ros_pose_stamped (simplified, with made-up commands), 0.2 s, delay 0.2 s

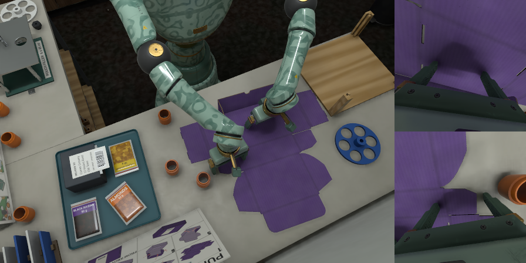R 654 -129 16, 14 6 -99, 2 -100 -5, 104. L 556 56 16, -15 0 -99, 0 -100 0, 102. Camera 851 -346 907, -36 18 -92, 42 91 1
right_pose: {position: {x: 0.6540, y: -0.1287, z: 0.0163}, orientation: {x: -0.997, y: -0.006, z: -0.070, w: 0.028}}
right_gripper: {position: 0.1035}
left_pose: {position: {x: 0.5558, y: 0.0558, z: 0.0161}, orientation: {x: -0.997, y: 0.000, z: 0.074, w: 0.001}}
left_gripper: {position: 0.1024}

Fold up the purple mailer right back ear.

right_pose: {position: {x: 0.6479, y: -0.1171, z: 0.0114}, orientation: {x: -0.996, y: 0.053, z: -0.055, w: 0.044}}
right_gripper: {position: 0.1037}
left_pose: {position: {x: 0.5529, y: 0.0556, z: 0.0059}, orientation: {x: -0.996, y: 0.002, z: 0.084, w: 0.008}}
left_gripper: {position: 0.1031}
